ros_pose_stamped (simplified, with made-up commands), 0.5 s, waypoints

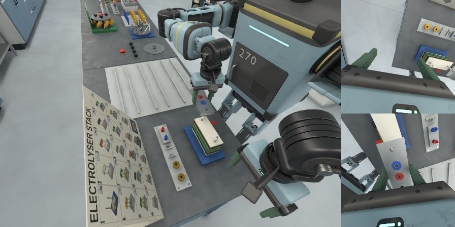R 358 2 169, 0 0 -100, 96 -29 0, 56. L 475 336 226, 0 0 -100, -13 -99 0, 110. Base. Camera 713 333 619, -35 -54 -76, -88 48 6
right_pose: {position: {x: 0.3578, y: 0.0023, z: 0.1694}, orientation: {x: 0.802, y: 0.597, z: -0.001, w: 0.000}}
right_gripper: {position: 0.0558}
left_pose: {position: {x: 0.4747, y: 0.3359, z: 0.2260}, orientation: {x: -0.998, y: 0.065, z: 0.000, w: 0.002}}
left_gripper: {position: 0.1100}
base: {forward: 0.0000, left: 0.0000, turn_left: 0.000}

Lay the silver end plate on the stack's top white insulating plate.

right_pose: {position: {x: 0.3795, y: 0.0941, z: 0.1674}, orientation: {x: 0.756, y: 0.654, z: 0.003, w: 0.002}}
right_gripper: {position: 0.0515}
left_pose: {position: {x: 0.4744, y: 0.3357, z: 0.2266}, orientation: {x: -0.998, y: 0.065, z: 0.000, w: 0.001}}
base: {forward: 0.0000, left: -0.0002, turn_left: 0.000}
